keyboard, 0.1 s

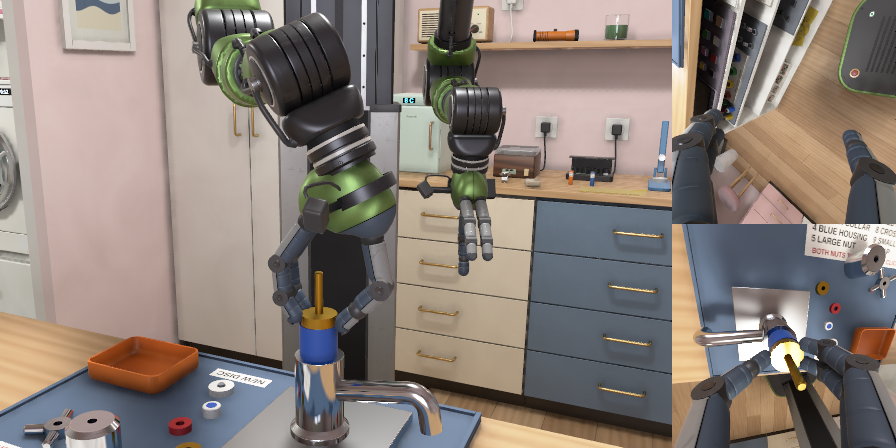R -12 227 604, -20 98 6, -94 -21 28, 28, tips 0 -21 144, 12 24 146, -12 24 146. L 214 291 1008, -2 90 -44, 3 44 90, 126, tips 0 75 145, 12 -74 147, -12 -74 147. Base. Camera 375, 0 22 97, 100 0 0

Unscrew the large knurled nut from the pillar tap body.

R> w1 q12 x14
